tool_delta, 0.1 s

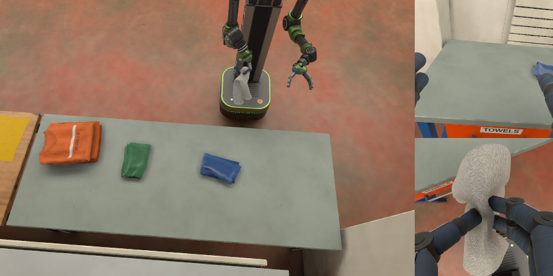R 232 1436 1062, -3 90 -44, -95 11 30, 5, tips 0 -10 142, 12 12 146, -12 12 146. L 590 1477 1007, -7 14 -99, -100 0 7, 121, tips 0 70 146, 12 -68 147, -12 -68 147. Base. Camera 2599, 1 91 40, 100 -2 0

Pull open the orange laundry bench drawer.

R500500500500500500496t500517491i500482492m500482492 L500500500500500500499t500500500i500500500m500500500 B500500500
